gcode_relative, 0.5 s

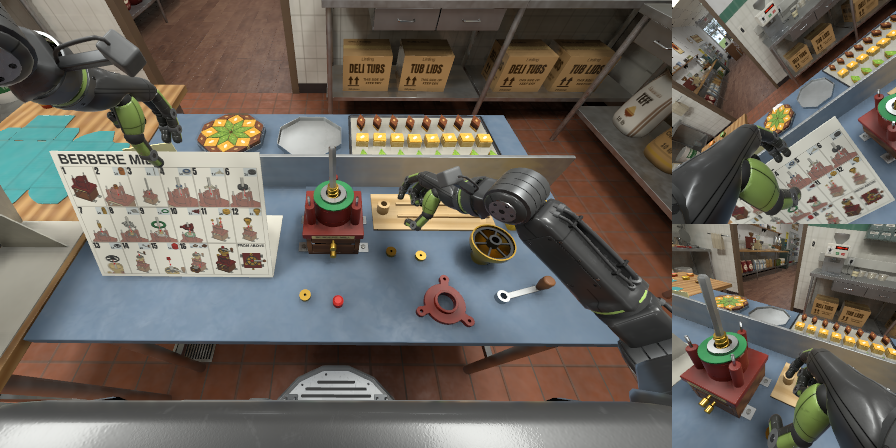R 456 -144 165, -1 49 -87, 100 6 3, 36, tips 15 12 114, 15 82 116, 6 44 74, -10 40 66, -21 39 59. L 442 275 342, 0 -1 -100, -100 0 0, 42, tips 15 -18 125, 24 -75 126, 6 -75 125, -9 -40 66, -21 -39 60. Base. Head 0 54. Camera 95 1 618, 58 0 -81, 0 -100 0

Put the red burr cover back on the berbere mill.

T1 G91 G1 X-81.7 Y-63.9 Z-59.7 A0.7 B0.8 C-17.7 S29.1
T1 M100 (thumb) 0.0 -2.0 -0.8
T1 M100 (index) 0.0 1.7 -1.9
T1 M100 (middle) 0.0 -0.1 1.4
T1 M100 (ring) 0.0 0.0 1.0
T1 M100 (little) -0.3 -0.2 1.7
T2 G91 G1 X-0.2 Y-0.4 Z0.2
